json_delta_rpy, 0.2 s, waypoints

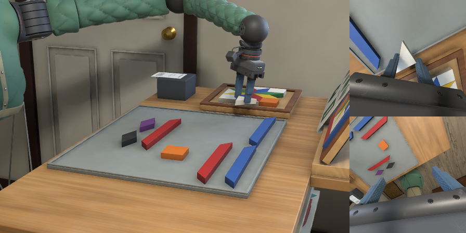R 774 -78 448, 0 0 -100, 0 -100 0, 110. L 809 473 82, -11 -5 -99, -93 37 9, 39. Camera 1659 -901 508, -60 74 -29, 77 63 0

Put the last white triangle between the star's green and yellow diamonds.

{"right": {"position": {"x": 0.1, "y": -0.1, "z": 0.0}, "rotation": {"roll": 0.1, "pitch": 0.0, "yaw": 0.0}}, "left": {"position": {"x": -0.4, "y": 53.9, "z": -0.3}, "rotation": {"roll": 1.1, "pitch": 1.5, "yaw": 8.3}, "grip": 0.28}}
